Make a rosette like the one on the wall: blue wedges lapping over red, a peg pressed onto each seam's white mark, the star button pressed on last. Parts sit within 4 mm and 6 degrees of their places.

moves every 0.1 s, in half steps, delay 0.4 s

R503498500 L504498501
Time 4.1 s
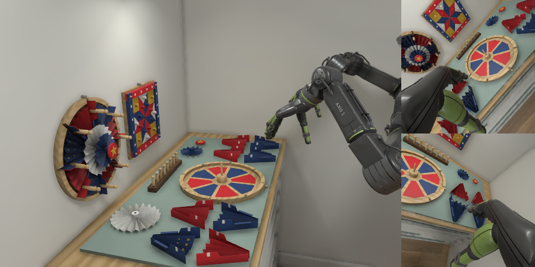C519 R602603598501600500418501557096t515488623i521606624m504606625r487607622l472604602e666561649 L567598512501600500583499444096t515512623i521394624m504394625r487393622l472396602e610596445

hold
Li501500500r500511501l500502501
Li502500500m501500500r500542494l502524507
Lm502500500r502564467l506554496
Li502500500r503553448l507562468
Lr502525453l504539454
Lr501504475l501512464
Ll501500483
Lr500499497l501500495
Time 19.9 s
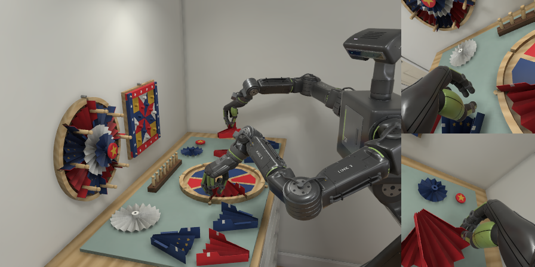C519 R530632656500600501423500563000t515542624i524553625m506554625r490541557l478541552e625586660 L508647518495600501598505518015t515468624i524438625m507438625r490460566l479461560e563618452

R446506388498440499500 L505502417500468497500
R448516392500438500500 L503502416500466497500
R455538403499436502500 L505502417500464497500
R462558416499438502500e440524463 L504500421501462498500
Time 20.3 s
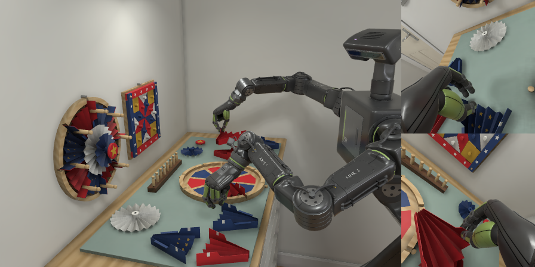C519 R518629631500600501403500525000t515542624i524553625m506554625r490542556l478542551e613583656 L509648499497600500592503540015t515468624i524438625m507438625r490460566l479461560e567620442

R477566449499454502500e460526473 L504498444501468498500
R491562480499472502500 L503498467501474498500
R500538497499486502500 L504498485498484499500
L502496497
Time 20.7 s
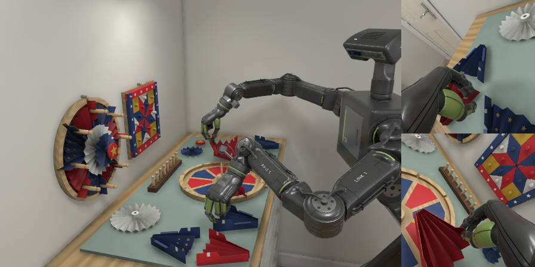C519 R506634608501600500403501478000t515542624i524553625m506554625r490542556l478542551e598584649 L509649481499600500578501562015t515468624i524438625m507438625r490460566l479461560e571619434

R503498500502500501500
hold
hold
R500508503496500499500 L504516498
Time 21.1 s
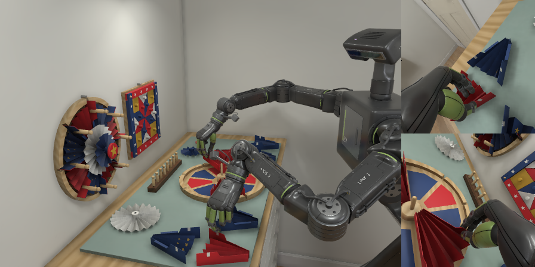C519 R502647601500600500411500454000t515542624i524553625m506554625r490542556l478542551e592589645 L510649472500600500564500577015t515468624i524438625m507438625r490460566l479461560e572619433

R499520507493500499500 L508530496500498500500
R502528504 L507532498
R501526498 L503528500t500497500i500505500m500504500
R504522495 L501520498
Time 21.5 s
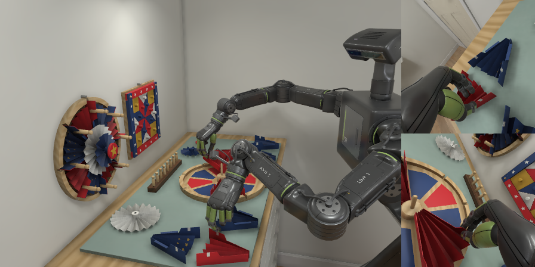C519 R502647601500600500411500454000t515542624i524553625m506554625r490542556l478542551e592589645 L510649472500600500564500577015t515468624i524438625m507438625r490460566l479461560e572619433

R502516494 L504512498t500497500m500504500
R502510494 L504504498t500497500i500505500m500505500
R501504496t501509497i499495498m500496498r500501500 Lt500497500i500505500
Rt500503499i500498499m500499499 Li500505500m500505500
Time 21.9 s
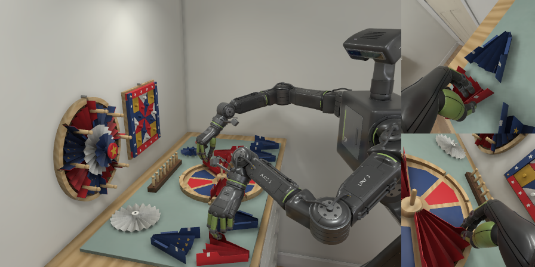C519 R502652601500600497411499454000t515542624i524553625m506554625r490542556l478542551e592592645 L510656472500600500563500577014t515467624i524439625m507439625r490460566l479461560e574622433

R501498498t500499500i500501500m500501500r500499500 Lt500497500i499504500m500505500
R501498498t500497500i500504500m500503500r500499500 Lt500497500
Rt500495500i500505500m500505500 L501498498t500498501
Rt500491500i500508500m500508500r500499504l500498504 Lt501497499i499503499m499501499
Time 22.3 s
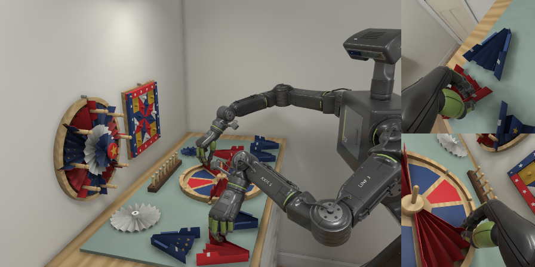C519 R502655600500600497411499454000t515542624i524553625m506554625r490542556l478542551e591594645 L511658472500600500564500577003t515463624i524445626m507445625r490460566l479461560e574623433

Ri500505500m500505500l500499503 Lt501492497i499505498m499504498r500500497l500499498
Rt500495500r500499507l501498506 Lt501488495i499506498m499505497l501500497
Lr500500497l501499497
Rr500500504l500500503 Lt501488496i498506498m500506497r500500497l501499497
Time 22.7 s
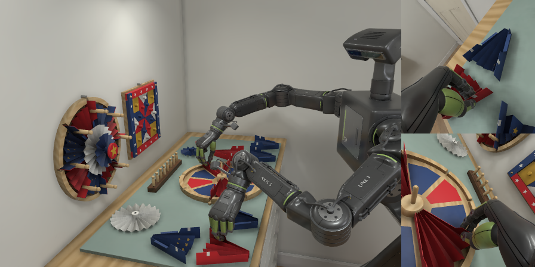C519 R502655600500600497411499454003t515539624i524556625m507557625r490542556l478542551e591594644 L511657472500600500563500577000t515462625i524448626m507448626r490460566l479461560e574623433

Rr500500502l500500502 Lr500500497
Rr500500502l500500502 Ll500500498
Rr500500502 Lr500500497l500500498
Rm500500501
